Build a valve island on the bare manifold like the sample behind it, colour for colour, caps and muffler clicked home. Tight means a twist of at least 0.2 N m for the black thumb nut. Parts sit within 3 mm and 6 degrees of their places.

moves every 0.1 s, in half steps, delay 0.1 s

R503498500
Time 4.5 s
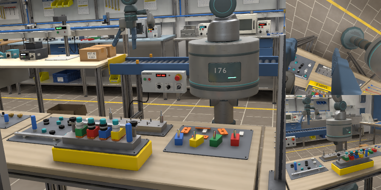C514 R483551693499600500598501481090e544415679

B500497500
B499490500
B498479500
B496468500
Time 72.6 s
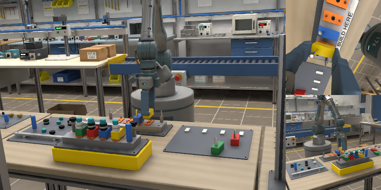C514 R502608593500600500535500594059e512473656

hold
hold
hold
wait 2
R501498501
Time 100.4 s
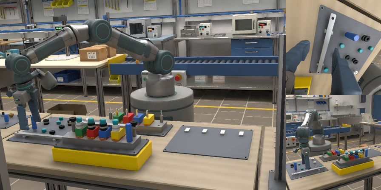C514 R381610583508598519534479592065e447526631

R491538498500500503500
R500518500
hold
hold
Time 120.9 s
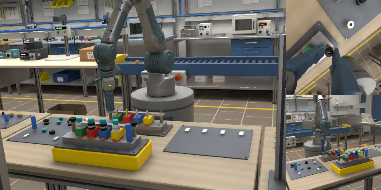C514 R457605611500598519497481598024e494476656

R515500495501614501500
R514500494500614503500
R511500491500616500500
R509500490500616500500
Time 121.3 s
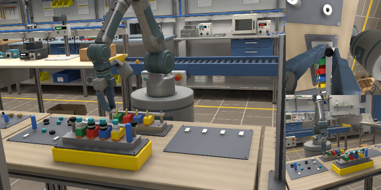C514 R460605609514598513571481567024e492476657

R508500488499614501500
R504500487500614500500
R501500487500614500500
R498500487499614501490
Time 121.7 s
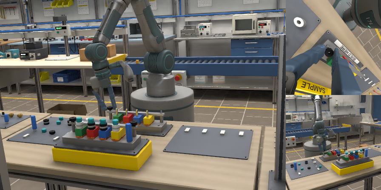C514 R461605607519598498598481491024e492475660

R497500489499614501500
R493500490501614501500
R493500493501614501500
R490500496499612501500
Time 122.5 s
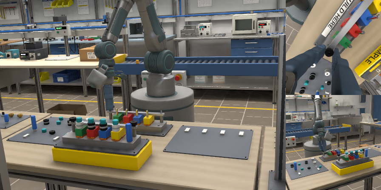C514 R456605604497598482484482403024e499472666

R492500506499592501500
R493500507499592501500
R495500509500592500500
R496500510500594500500
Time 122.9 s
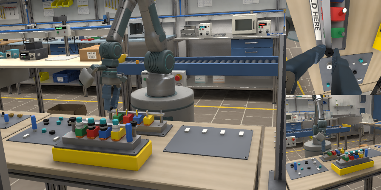C514 R454605605486598488426481435023e501472665

R498500511501598501500
R499500513501604501500
R500500511501584501500
R502500507500542503500
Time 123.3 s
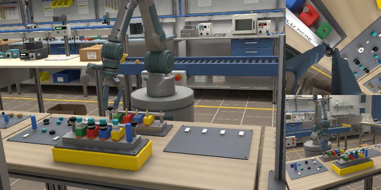C514 R454605607482598501402482501023e500473662

hold
R501500501500500500500
hold
hold
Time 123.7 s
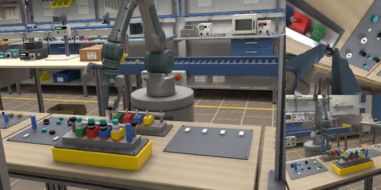C514 R454605608482598503402482511023e500473661

hold
R501500501500498500510
R501500501500498500509
hold
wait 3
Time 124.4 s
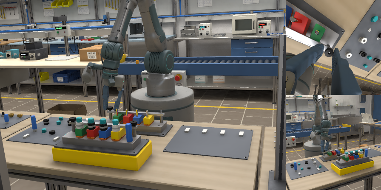C514 R454605607482598502402482511032e500473661

R501498501500488500500
R500494497498470496500
R501494493498444493500
R504496490500414494500
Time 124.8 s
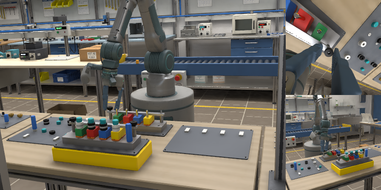C514 R453605607484599498402484489032e500473663

R505498488500398500500
R507496490499396501500
R510496493500398500500
R511496494500398500500
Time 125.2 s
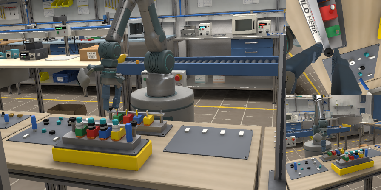C514 R455605604490599489436485425032e500472665

R513498495499398499500
R515498498499396499500
R517498499499394499500
R517498502500392500500
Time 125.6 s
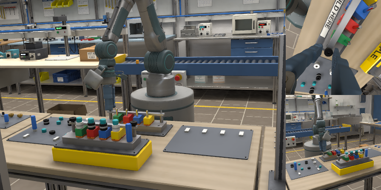C514 R457605603501599484505484401032e498472665

R516498506500388500500
R515498511500384497500
R512498511500384497500
R510498512499384499500
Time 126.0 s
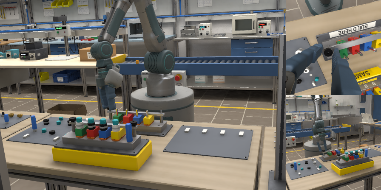C514 R460605605512599490577484438032e495474662

R508496515500384500500
R505498518501384499500
R502498518501384499500
R498498517500384500500
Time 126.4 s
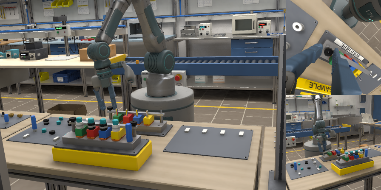C514 R461605608515599503597484519032e493475659

R496498516500384500500
R493498513500384500500
R491498510501384499500
R488498508500384500500
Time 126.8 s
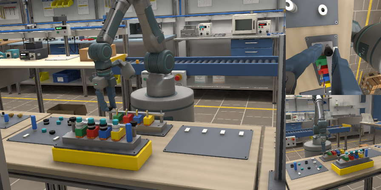C514 R459605610508599513549485586032e494475658

R486498506500386500500
R487496502500386500500
R489496498500384500500
R493498496501414501500
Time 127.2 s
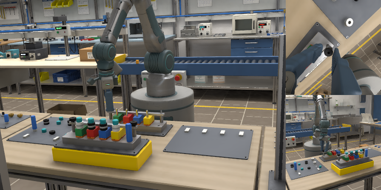C514 R456605611496599514466485593032e496475658

R497498497500462503500
R500498500499492501500
hold
hold
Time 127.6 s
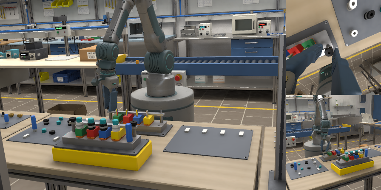C514 R455605610492599513451485586032e497474658

R501498501500500500481
hold
hold
hold
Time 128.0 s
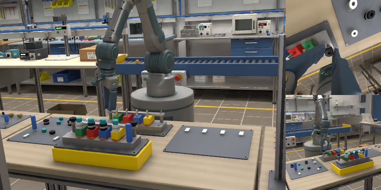C514 R455605610492599514451484586023e497474658

hold
R503496503500512500500
R504496504500532500500
R509496505500562500500
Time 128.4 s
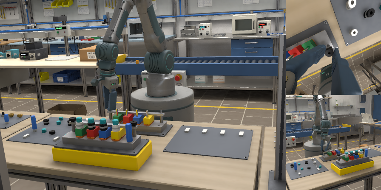C514 R456605610494599515460484590023e497475658

R513496504499592501500
R516496504499610501500
R516496501500616500500
R515496498500616500500
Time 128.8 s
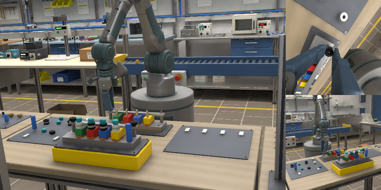C514 R458605610505599515533484593023e494475657

R514498494500616500500
R512498492500616500500
R511498488499616501500
R508498488499616501500
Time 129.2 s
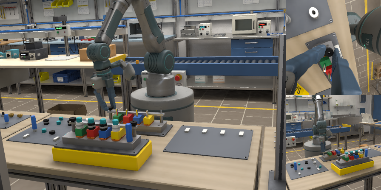C514 R460605608515599506592484535023e493475659

R505498486500616500500
R502498486501614501500
R498498487500614503500
R497498489500616503500
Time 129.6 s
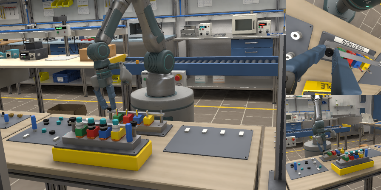C514 R460605606514599493587484453023e494474662

R494498489499616501500
R491498492500614503500
R490498493500614503500
R489498498499612501500
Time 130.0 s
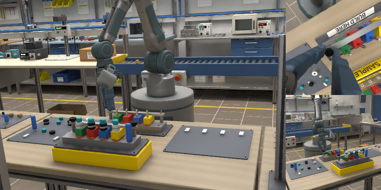C514 R458605604503599485521484404023e497473664

R489498500500606500500
R490498502501602501500
R490498505500600503500
R492496506499600501500
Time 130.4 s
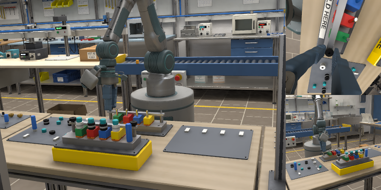C514 R455605604492599487448485416023e499472665

R493496507499600501500
R493496510500600500500
R495496512500604500500
R498496514501610501500
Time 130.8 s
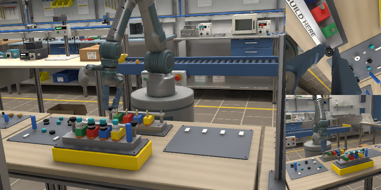C514 R454605606485599496404485475023e500472663

R499496510501582501500
R500496506501536501500
hold
R499496501499500501500
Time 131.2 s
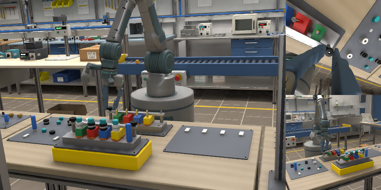C514 R454605607485599502402485511023e499473662

hold
hold
R501498501500500500500
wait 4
R500498503500500500510
R500498503500500500509
hold
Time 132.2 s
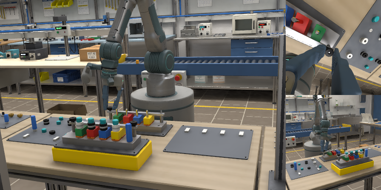C514 R454605607485599501402485511023e499473662

hold
R501498501
hold
R501498499500488500500
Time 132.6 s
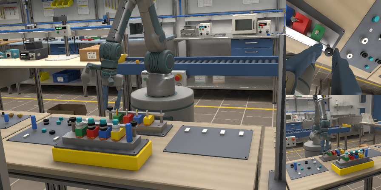C514 R454605608485599502402485511032e499473662

R500496497500470500500
R500496494500444500500
R502496491500414500500
R505498488500398500500
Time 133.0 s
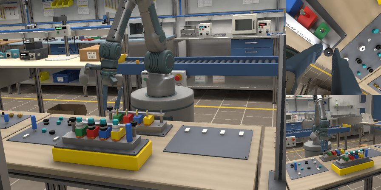C514 R454605606485599496405485472032e500472663

R508498491499396501500
R510498493499398499500
R512496492499398499500
R513498495499398499500
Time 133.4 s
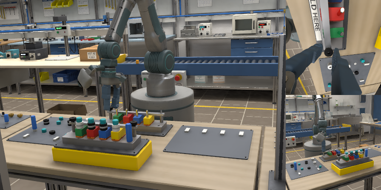C514 R455605604492599487451485414032e499472665

R515498498499398499500
R516498501500396500500
R514496502500392500500
R516498506499386499500
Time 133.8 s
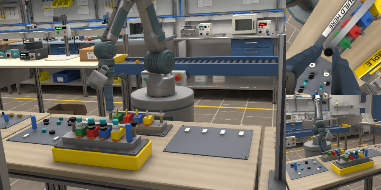C514 R458605603503599485525485404032e497473664

R516498509499384499500
R513498512499384499500
R510498512501384499500
R508498515501384499500
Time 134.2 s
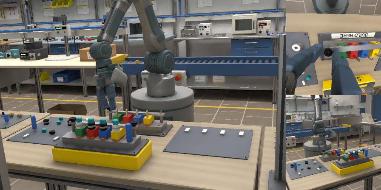C514 R461605605514599493589485456032e494474662

R506498517501384499500
R501496517500384500500
R498496517500384500500
R496498516501384499500
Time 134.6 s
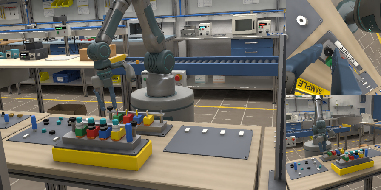C514 R461605609514599506591485539032e494475659

R492498514501384499500
R489498512500384500500
R488498508500384500500
R487498505500386500500
